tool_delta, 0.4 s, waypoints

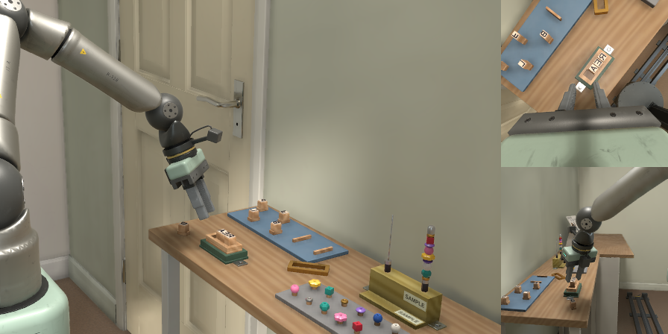R -78 543 1423, 40 91 -9, -24 0 -97, 32. Camera 622, 1 30 95, 100 -3 0

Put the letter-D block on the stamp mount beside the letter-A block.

R471484489525498442500
